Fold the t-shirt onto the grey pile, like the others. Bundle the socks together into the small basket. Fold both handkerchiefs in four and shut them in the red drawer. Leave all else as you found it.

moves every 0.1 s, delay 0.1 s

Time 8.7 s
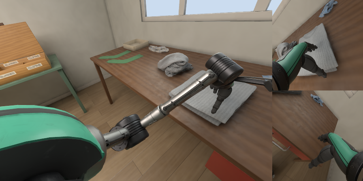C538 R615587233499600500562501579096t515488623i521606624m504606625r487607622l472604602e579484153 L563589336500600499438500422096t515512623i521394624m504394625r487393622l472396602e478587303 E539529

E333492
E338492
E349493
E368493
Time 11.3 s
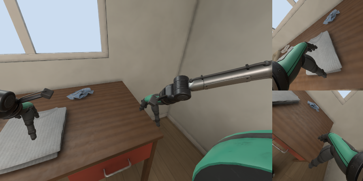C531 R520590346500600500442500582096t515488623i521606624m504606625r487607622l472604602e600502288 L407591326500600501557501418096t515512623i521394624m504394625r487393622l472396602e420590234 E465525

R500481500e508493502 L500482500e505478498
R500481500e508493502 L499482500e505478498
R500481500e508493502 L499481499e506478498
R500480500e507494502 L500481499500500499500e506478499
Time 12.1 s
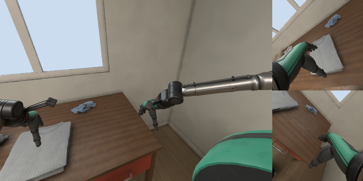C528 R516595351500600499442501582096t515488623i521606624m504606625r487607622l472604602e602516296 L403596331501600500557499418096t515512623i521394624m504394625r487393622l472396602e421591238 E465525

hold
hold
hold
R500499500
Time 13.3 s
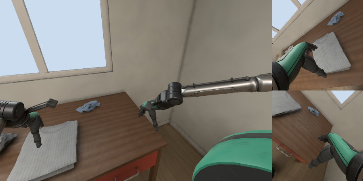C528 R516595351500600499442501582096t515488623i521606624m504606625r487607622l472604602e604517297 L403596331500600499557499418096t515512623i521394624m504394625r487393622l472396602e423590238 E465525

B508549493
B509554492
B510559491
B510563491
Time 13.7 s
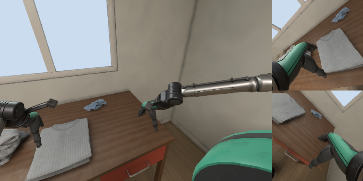C528 R516595351500600499442501582096t515488623i521606624m504606625r487607622l472604602e605517298 L403596331500600500557500418096t515512623i521394624m504394625r487393622l472396602e424590239 E465525

B510566491
B511568490
B511570490
B512571490
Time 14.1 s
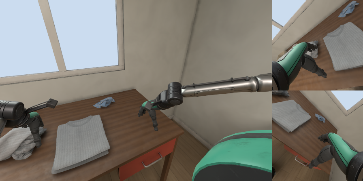C528 R516595351500600499442501582096t515488623i521606624m504606625r487607622l472604602e606517299 L403596331500600500557500418096t515512623i521394624m504394625r487393622l472396602e425590239 E465525

B512572489
B512573489
B511573490
B512571490
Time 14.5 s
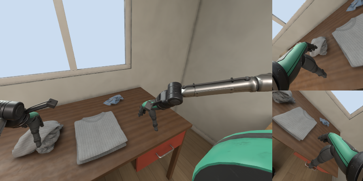C528 R516595351500600499442501582096t515488623i521606624m504606625r487607622l472604602e606517299 L403596331500600500557499418096t515512623i521394624m504394625r487393622l472396602e425590239 E465525

B511569490
B511568490
B511565490
B510561491
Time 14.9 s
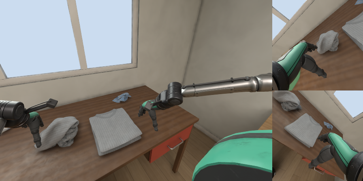C528 R516595351500600499442501582096t515488623i521606624m504606625r487607622l472604602e606517299 L403596331500600500557499418096t515512623i521394624m504394625r487393622l472396602e425590239 E465525

B509557492
B509553492
B508549493
B507544494
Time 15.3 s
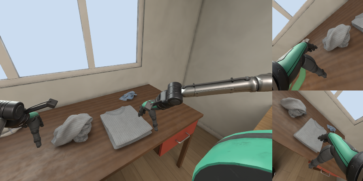C528 R516595351500600499442501582096t515488623i521606624m504606625r487607622l472604602e605517298 L403596331501600500557499418096t515512623i521394624m504394625r487393622l472396602e424590239 E465525

B506538494
B505532495
B504525496
B503519497
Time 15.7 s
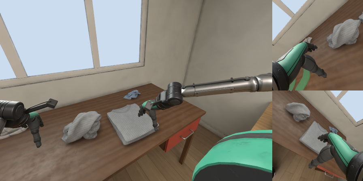C528 R516595351500600499442501582096t515488623i521606624m504606625r487607622l472604602e604517298 L403596331501600500557499418096t515512623i521394624m504394625r487393622l472396602e423590239 E465525

B502513498
B501506499
hold
hold
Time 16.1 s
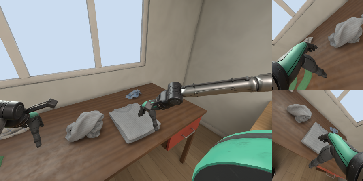C528 R516595351500600499442501582096t515488623i521606624m504606625r487607622l472604602e603517297 L403596331501600500557499418096t515512623i521394624m504394625r487393622l472396602e422590238 E465525

hold
hold
hold
E504502
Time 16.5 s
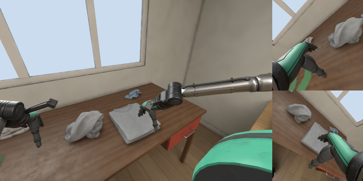C528 R516595351500600499442501582096t515488623i521606624m504606625r487607622l472604602e603517296 L403596331500600500557499418096t515512623i521394624m504394625r487393622l472396602e421590238 E465525

E523510
E554523
E586537
E606545
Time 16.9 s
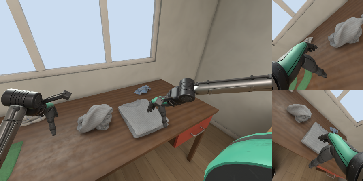C531 R532593349500600499453501588096t515488623i521606624m504606625r487607622l472604602e611515283 L417595343500600500546499411096t515512623i521394624m504394625r487393622l472396602e424589248 E472528

E607546
E587537
E554523
hold
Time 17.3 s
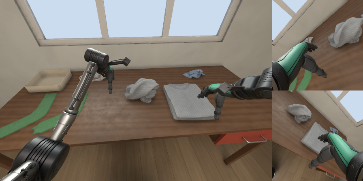C542 R580589326499600499493501600096t515488623i521606624m504606625r487607622l472604602e625511234 L473591368500600499506499400096t515512623i521394624m504394625r487393622l472396602e440584279 E497539

hold
hold
hold
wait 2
B500501500
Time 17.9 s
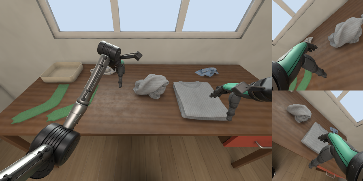C543 R585589322499600499499501600096t515488623i521606624m504606625r487607622l472604602e625511228 L481590369500600499500499400096t515512623i521394624m504394625r487393622l472396602e442584282 E500540

B502506503
B506515508
B511525513
B514534518
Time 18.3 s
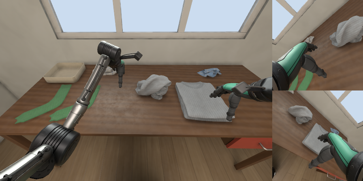C543 R585589322499600500499500600096t515488623i521606624m504606625r487607622l472604602e624511227 L480590370499600500500500400096t515512623i521394624m504394625r487393622l472396602e442584283 E500540

B517542523
B520549527
B522555530
B523560533
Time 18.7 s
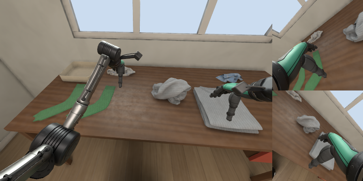C543 R585589322499600499499501600096t515488623i521606624m504606625r487607622l472604602e627511225 L480590369500600499500499400096t515512623i521394624m504394625r487393622l472396602e446584282 E500540

B524562534
B525563534
B524562533
B523560532
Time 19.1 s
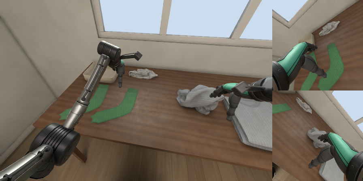C544 R585589322499600499499501600096t515488623i521606624m504606625r487607622l472604602e628511224 L481590369500600499500499400096t515512623i521394624m504394625r487393622l472396602e447584282 E500540

B522555530
B520549527
B516541523
B513533518
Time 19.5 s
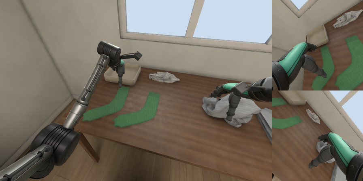C544 R585588322500600499499501600096t515488623i521606624m504606625r487607622l472604602e628511225 L481590369500600499500499400096t515512623i521394624m504394625r487393622l472396602e446584282 E500540

B510524513
B506514507
hold
hold
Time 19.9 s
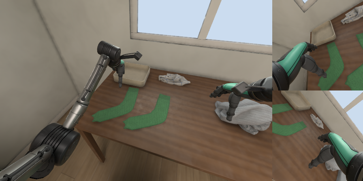C544 R585588322500600499499501600096t515488623i521606624m504606625r487607622l472604602e626511227 L481590369501600499500499400096t515512623i521394624m504394625r487393622l472396602e444584282 E500540

hold
hold
hold
hold
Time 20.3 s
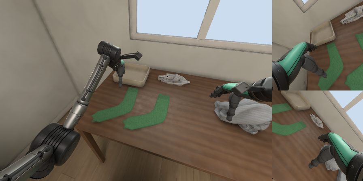C543 R585589322499600499499501600096t515488623i521606624m504606625r487607622l472604602e624511228 L481590369500600500500500400096t515512623i521394624m504394625r487393622l472396602e442584283 E500540

E500507
E500518
E500523
hold
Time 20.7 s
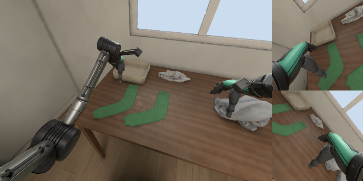C546 R585588322499600499499501600096t515488623i521606624m504606625r487607622l472604602e625510228 L480589370500600499500499400096t515512623i521394624m504394625r487393622l472396602e442583283 E500542

hold
hold
hold
hold
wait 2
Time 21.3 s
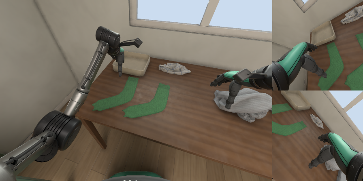C548 R585587323499600499499501600096t515488623i521606624m504606625r487607622l472604602e625509229 L480588370500600499500499400096t515512623i521394624m504394625r487393622l472396602e442582283 E500545

R494500508t500504501i500497501m500496500r500496500l500497502 L502500495t500497501i500503501m500504500r500504500l500503502
R489501516500499500500t500509501i500491501m500491500r500491500l500493504 L504500490t500491501i500509501m500509500r500510500l500507504e494502497
R488502519t500510501i500489501m500488500r500488500l500491504 L505501489t500488501i500511501m500512500r500512500l500509504e491502498
R488501518500499500500t500513500i500488500m500488500r500488500l501491504 L504501490500499500500t500489500i500512500m500512500r500512500l501509504e492502498
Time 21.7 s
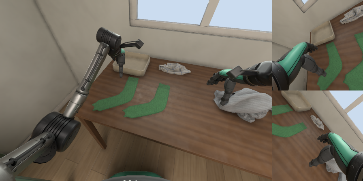C548 R582587327499600499498501600090t515494624i521599626m504600625r488600622l472600605e627515232 L482588368500600500500500400090t515506624i521401626m504400625r488400622l472400605e442583283 E500545

R489501517t500512500i500489500m500488500r500488500l501492503 L504501489t500489500i500511500m500512500r500512500l501508503e494502498
R490500518t500512500i500489500m500488500r500488500l500491502 L504499489t500488500i500511500m500512500r500512500l500509502e493501498
R485502524501499500500t500512500i500489500m500488500r500488500l500491501 L506501485t500487500i500511500m500512500r500512500l500509501e491501498
R478502533501498500500t500505500i500496500m500495500r500495500l500494500 L508501480500499500500t500492500i500503500m500501500r500505500e489501497
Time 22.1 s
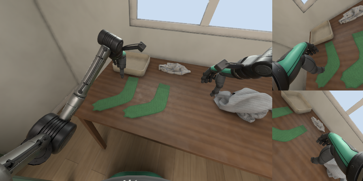C548 R577588335499600499497501600060t515509624i521584626m504584625r488584622l473587609e627543240 L484588363500600500501500400061t515491624i521416626m504416625r488416622l473413609e438583282 E500545

R473502538500498499500t500503500i500495500m500495500r500496500l500495500 L509502478t500501500i500501500m500501500r500501500e488501497
R472501539500497499500i500499500m500499500 L509502478t500498500i500503500m500503500r500502500l500504500e492502496
R473502538t500511499i500493499m500496499 L509502477499499500500t501487498i500508499m500506499e498505495
R474502537501498500500t500502500i500499500m500499500l500499500 L510501477t500499500i500501500m500501500r500501500l500502500
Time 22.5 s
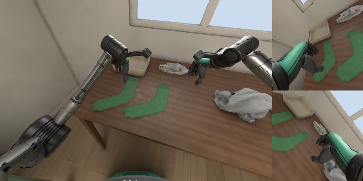C548 R566589351499600498493502600050t515514624i521579626m504579625r488579622l472581609e616565258 L488589353500600500502500400051t515486624i521420626m504420625r488420622l473418609e434584280 E500545

R475502537501498500500t500508499i500494499m500497499 L510501477t500497500i500502500m500502500r500501500
R475501538502498499500t500497500i500502500m500500501 L510501477t499505500i500499500m500500501e498503496
R475502539502498499500t500497500 L509501477500499500500t500502500m500501500e493499499
R475502538502498500500 L508502478e495500499
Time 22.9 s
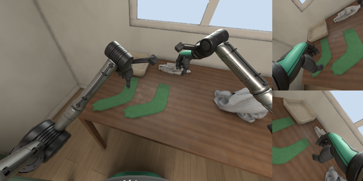C548 R555590367500600499490501600042t515519624i521576625m504577625r488579622l472580609e602569274 L492590343500600500503500400045t515483624i521423625m504422626r488422622l473419609e433587278 E500545

R479501532 L507501481e500502497
R485501524501499500500 L506501486e502503497
R493500513 L504500492
R499500505 L502500497499499500500
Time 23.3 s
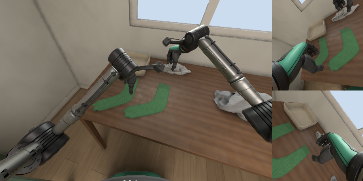C548 R547590379500600499488501599046t515516624i521578625m504577626r488579622l472580609e590567285 L495590336500600500504500400047t515484624i521423625m504422625r488422622l473419609e433587276 E500545

hold
L500500500500500500500
hold
hold
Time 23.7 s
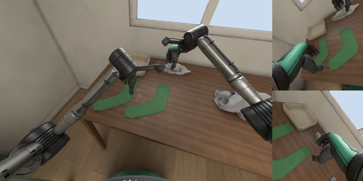C548 R547590380500600500488500599046t515516624i521578625m504577626r488579622l472580609e589567285 L495591336500600500505500400047t515484624i521423625m504422625r488422622l473419609e433588276 E500545

R500503500 L500502500
R500509500e498512500 L500508500e505512498
R500516500e497523501 L500515500e508523497
R500523500e497530502 L500522500499500500500e509529498
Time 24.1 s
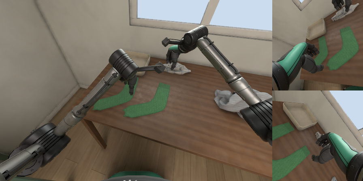C549 R547591380500600500488500599046t515516624i521578625m504577626r488579622l472580609e589566285 L495591336500600500505500400047t515484624i521423625m504422625r488422622l473419609e433587275 E500545

R500525501e498530501 L500525501e507530497
R500526500e498530501 L500526500e506530497
R500524499e498529502 L500524500e505528498
R500520499e499526503 L500520499e505526501
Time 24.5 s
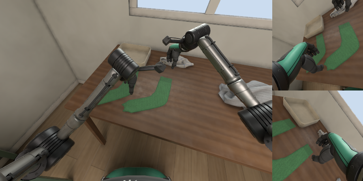C550 R547592376500600500488500599046t515516624i521578625m504577626r488579622l472580609e588569282 L495592332500600499505499400047t515484624i521423625m504422625r488422622l473419609e436590270 E500545

R500521500499500500500e500526503 L500521500e505526501
R500521501e500526504 L501522500e505527501
R500521500e500527503 L501521500e505527502
R500520500e500527503 L500520500e505526502
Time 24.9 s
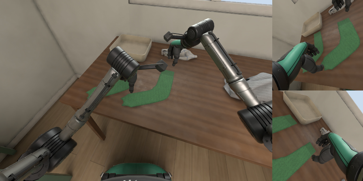C553 R547591373500600499488501599046t515516624i521578625m504577626r488579622l472580609e588570279 L495591328500600499505499400047t515484624i521423625m504422625r488422622l473419609e438591266 E500545

R500520500e500527503 L500519500e505526502
R500519500e500527503 L500520499e506526502
R500519500e501527503 L500520499e506527502
R500520500e501528503 L500520500e507527502
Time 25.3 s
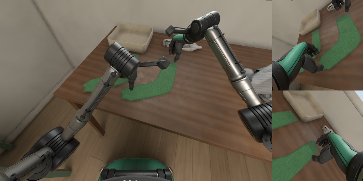C555 R547589368500600499488501599046t515516624i521578625m504577626r488579622l472580609e588571276 L495589324500600499505499400047t515484624i521423625m504422625r488422622l473419609e440592263 E500545

R500519499e500528504 L500519500e508527502
R499515499501500500500e499528505 L500515500e509526503
R500508500e499523506 L500509499e511523505
R500501499e498512504 L500502499e509513502
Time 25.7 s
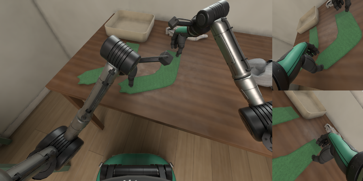C558 R546585363500600500488500599046t515516624i521578625m504577626r488579622l472580609e588572273 L495585319500600499505499400047t515484624i521423625m504422625r488422622l473419609e444592259 E500545

Le505504499
L500498499501500500500
hold
L500502500
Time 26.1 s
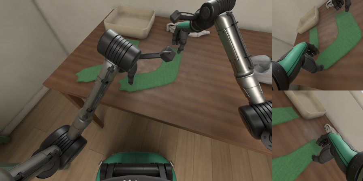C558 R547583362500600500488500599046t515516624i521578625m504577626r488579622l472580609e588573274 L495583318500600500505500400047t515484624i521423625m504422625r488422622l473419609e446593259 E500545

R500502501
Re511491500
Re523480501
R501499500e527474501
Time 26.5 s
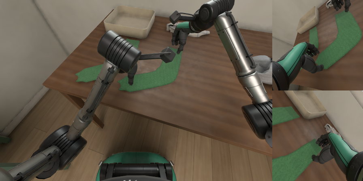C558 R546583362500600500488500599046t515516624i521578625m504577626r488579622l472580609e589572273 L495583318500600500505500400047t515484624i521423625m504422625r488422622l473419609e446594258 E500545

R500500500500500500500e524472501
Re522471501
Re519471501
Re516472500
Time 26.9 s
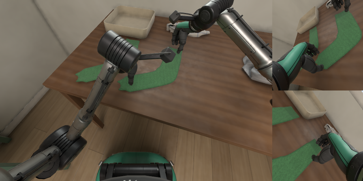C558 R546583362501600500488500599046t515516624i521578625m504577626r488579622l472580609e600560274 L495583318500600500505500400047t515484624i521423625m504422625r488422622l473419609e446593258 E500545

Re514472500
Re512472500
Re509473501
Re507473501
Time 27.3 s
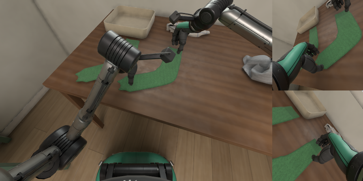C558 R547583362500600500488500599046t515516624i521578625m504577626r488579622l472580609e605548275 L495583318500600500505500400047t515484624i521423625m504422625r488422622l473419609e446594258 E500545

Re505481500
R500499500
hold
hold
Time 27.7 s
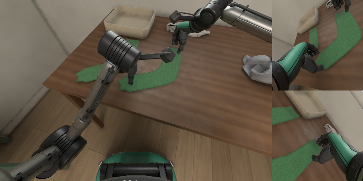C558 R547583362500600500488500599046t515516624i521578625m504577626r488579622l472580609e607539275 L495583318500600500505500400047t515484624i521423625m504422625r488422622l473419609e446594258 E500545

hold
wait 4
R498506500 L500506500
R495512501501500500500 L501512501
R494515501 L502515501
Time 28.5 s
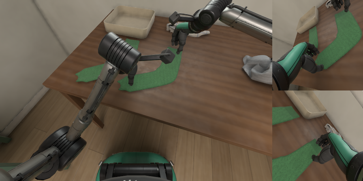C558 R546585363500600500488500599046t515516624i521578625m504577626r488579622l472580609e607540275 L495585318500600500505500400047t515484624i521423625m504422625r488422622l473419609e446594258 E500545

R495513501 L502513501
R497508501 L501508500500500501500
hold
hold
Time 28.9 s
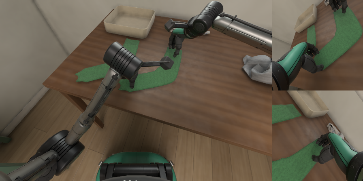C558 R544589363500600500488500599046t515516624i521578625m504577626r488579622l472580609e606542276 L496589318500600500505500400047t515484624i521423625m504422625r488422622l473419609e445595255 E500545

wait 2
L500500499
R500501500 L500502499
R500503500 L500503500
R500504500 L500504500
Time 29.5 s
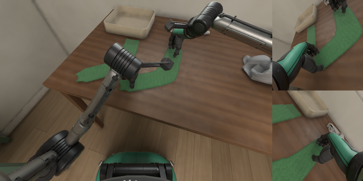C558 R544590363500600500488500599046t515516624i521578625m504577626r488579622l472580609e606542276 L496590318500600500505500400047t515484624i521423625m504422625r488422622l473419609e444595255 E500545

R500504500 L499504500
R500504500 L499504500
R500504499 L500504500
R500503499 L500504499
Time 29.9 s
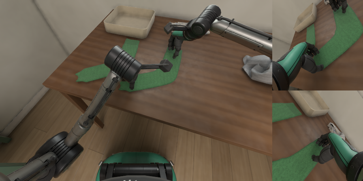C558 R544592363500600500488500599046t515516624i521578625m504577626r488579622l472580609e606543276 L496592318499600500505500400047t515484624i521423625m504422625r488422622l473419609e444596254 E500545

R500503500 L500504499
R500504500 L500504500
R500504500 L500504500
R500504500 L500504500
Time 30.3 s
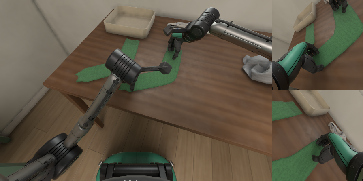C558 R544593363500600500488500599046t515516624i521578625m504577626r488579622l472580609e606544276 L496594318499600500505500400047t515484624i521423625m504422625r488422622l473419609e443596253 E500545

R500504500 L500504499
R500504500 L500504499
R500503500 L500503500
R500503500 L500504500
